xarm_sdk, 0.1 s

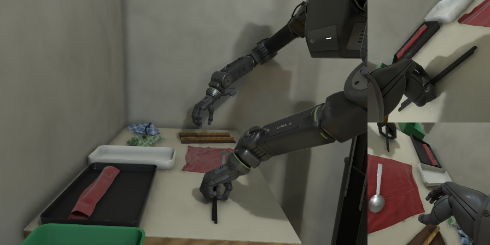R 454 -229 110, -1 -1 -100, 77 64 -1, 37, tips 13 14 105, 18 64 105, 3 64 105, -11 65 102, -23 66 92. L 431 194 -2, 4 0 -100, -100 4 -4, 3, tips 15 -27 90, 16 -47 92, 5 -37 54, -8 -35 48, -18 -34 44. Base. Camera 483 853 373, 5 -97 -24, -100 -6 2
right.set_servo_cartesian([453.5, -228.6, 109.9, -179.4, 0.2, 129.9])
right.set_gripper_position(394)
right.move_thumb(12.5, 14.2, 104.7)
right.move_index(17.7, 64.0, 105.3)
right.move_middle(3.4, 64.3, 105.0)
right.move_ring(-10.6, 64.7, 102.4)
right.move_little(-23.1, 66.1, 91.9)
left.set_servo_cartesian([431.4, 194.1, -1.9, -177.9, 0.2, -92.2])
left.set_gripper_position(28)
left.move_thumb(14.7, -27.0, 90.0)
left.move_index(15.9, -47.1, 91.6)
left.move_middle(5.5, -37.4, 54.3)
left.move_ring(-8.5, -35.3, 48.1)
left.move_little(-18.1, -34.3, 43.8)
base.move(0.0, 0.0, 0.0)

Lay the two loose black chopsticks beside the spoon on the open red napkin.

right.move_thumb(12.1, 14.1, 103.9)
right.move_index(17.6, 64.0, 105.2)
right.move_middle(3.4, 64.8, 105.0)
right.move_ring(-10.6, 64.5, 102.3)
right.move_little(-23.1, 66.0, 91.9)
left.set_servo_cartesian([431.3, 193.7, 1.5, -177.9, 0.2, -92.2])
left.set_gripper_position(0)
left.move_thumb(15.6, -31.0, 88.0)
left.move_index(16.5, -42.8, 89.6)
left.move_middle(5.5, -37.5, 54.3)
left.move_ring(-9.1, -35.8, 47.6)
left.move_little(-17.6, -33.6, 44.6)
base.move(0.1, 0.1, 0.0)
